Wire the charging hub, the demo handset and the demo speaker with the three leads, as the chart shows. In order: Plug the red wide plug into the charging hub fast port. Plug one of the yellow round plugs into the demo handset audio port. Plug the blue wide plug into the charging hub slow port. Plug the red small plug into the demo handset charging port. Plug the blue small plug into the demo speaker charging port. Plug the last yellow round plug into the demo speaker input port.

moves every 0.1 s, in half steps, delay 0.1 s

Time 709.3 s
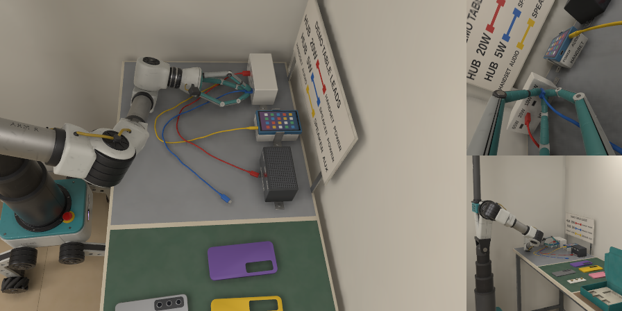C558 R530715437597522503478597501002t500486697i504502699m497502699e449672350

Rt500509497i489494493m510493493
Rt500495501i509505499m489505499
Rt500490502i517510501m482510501
Rt500489502
Rm489506502
Rt500498500
Rt500501500m499500500
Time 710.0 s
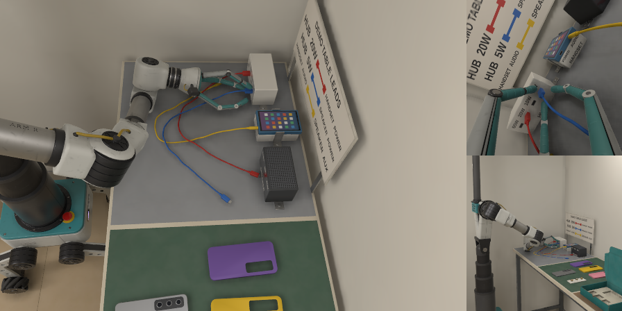C558 R530715437597522503478597501037t500474699i521512700m479512700e449672349

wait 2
R490492502
R479484501
R472472500499500509500
R471460498499496520500
R475450496497494533500
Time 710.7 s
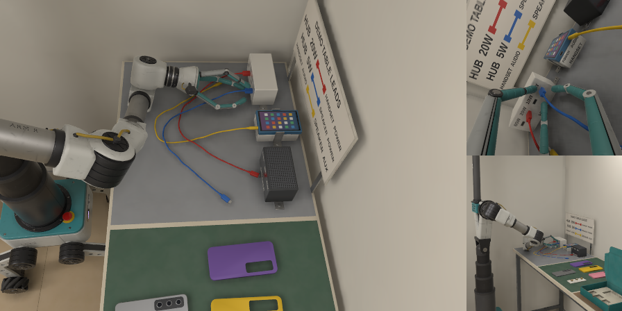C558 R527714437597523503477597501036t500476699i521512700m479512700e449672349

R479442495496492542500e532450460
R476438498494494547500
R468436499494496549500
R453438500494498549500
R440440499494504549500
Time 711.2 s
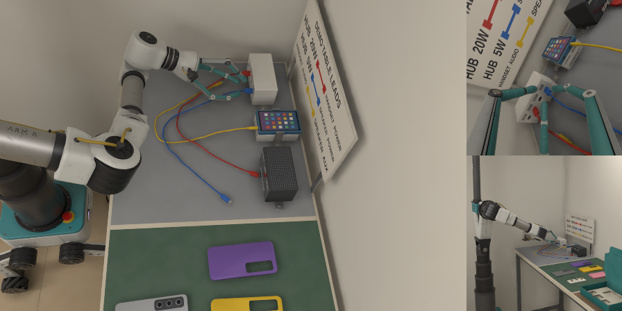C558 R523706436588547506453588498036t500476699i521512700m479512700e454664342

R438448499497506544500
R445460501498508535500
R462474501498506524500
R477484500
hold
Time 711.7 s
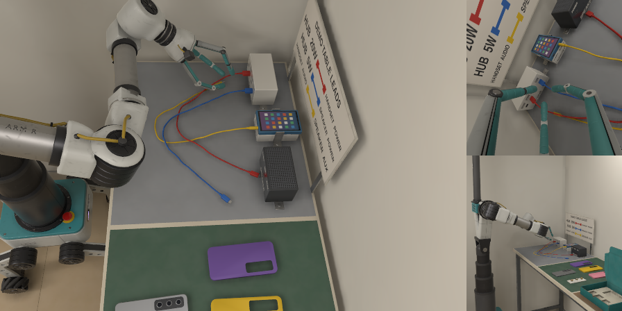C558 R511698435572569502431572498036t500476699i521512700m479512700e456659344

hold
hold
hold
hold
R502500495
R511502477499502496500e510480475
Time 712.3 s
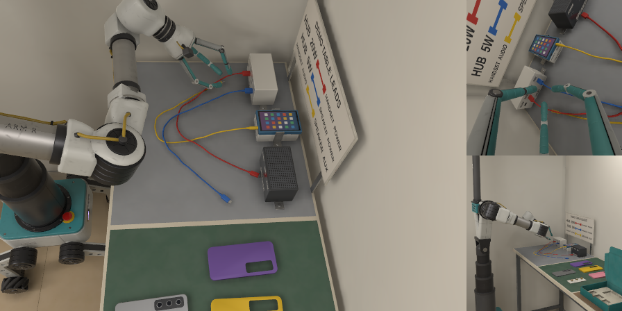C558 R510698435571571502429571498036t500476699i521512700m479512700e456658344

R524506444497506492500e518458449
R538510405496510489500e525432416
R549518365496516489500e524414391
R552522328497520491500e519398372
R551526296497526492500e508388359
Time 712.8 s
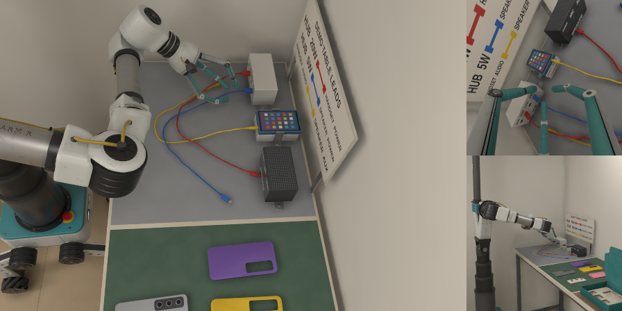C558 R518700417575566495434575502036t500476699i521512700m479512700e460647329

R542528278501530496500e495390357
R529526281502532499500e484398368
R515522303503532503500e476412383
R504516343503526503500e476432411
R498508396503518503500e481456443
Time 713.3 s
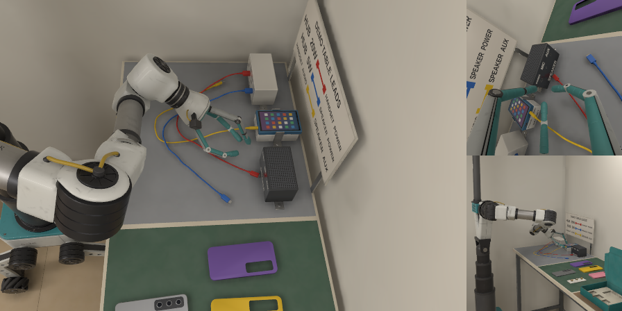C558 R524705380574565483437576514036t500476699i521512700m479512700e459631308

R497504446e488476468
hold
hold
hold
hold
hold
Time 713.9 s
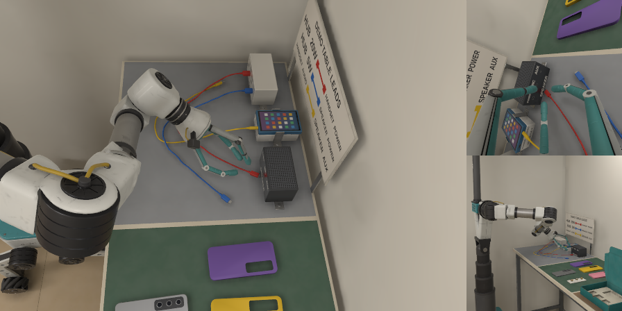C558 R524706369572566479437575518036t500476699i521512700m479512700e456625301

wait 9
R508504505500504500500t500503500i497498500m504498500
R521514511500508500500t500505500i495497500m505497500
R541530519500514500500t500505500m505497500
R553544523500516500500t500503499i496497498m505497498
R551552518500514500500t500510497i487493495m513493495
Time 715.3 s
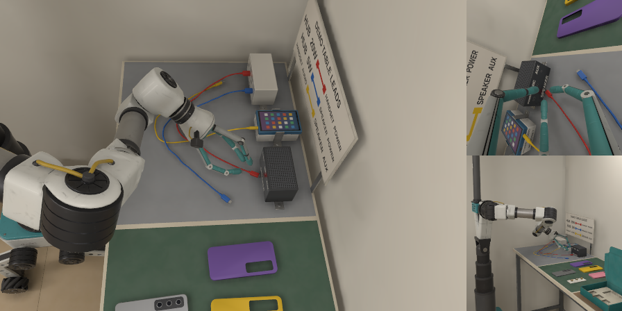C558 R527709371571566476437575521025t500481699i517510700m484509700e459627307

R542554510t500501500i499500500m500501500
R526548501i503502502m496502502
R515540499m493504503
R504532499
R501524502
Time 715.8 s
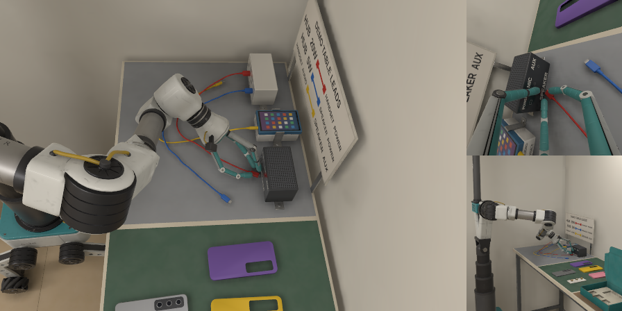C558 R534718371570566472439575524022t500483699i515509699m485509699e460632312

hold
hold
hold
R498502501
Rm499502500
hold
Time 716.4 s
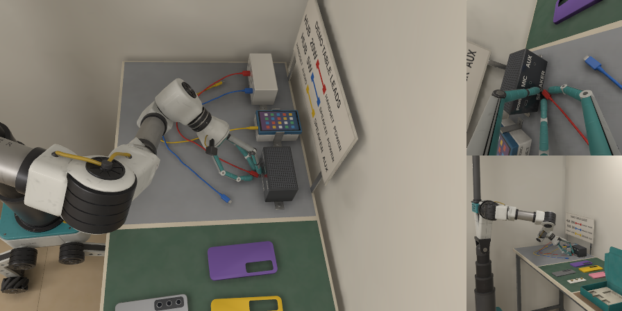C558 R535721372570566473439575524022t500482699i515507699m485507699e460634312

Rt500502500i498501500m502500500
R498506501t500504501i496499501m503499501
R498508501
R498508501t500505500i496499501m504499501
R496504501t500506499i495500500m505500500
R494494500t500504499i496501499m504501499e502492499
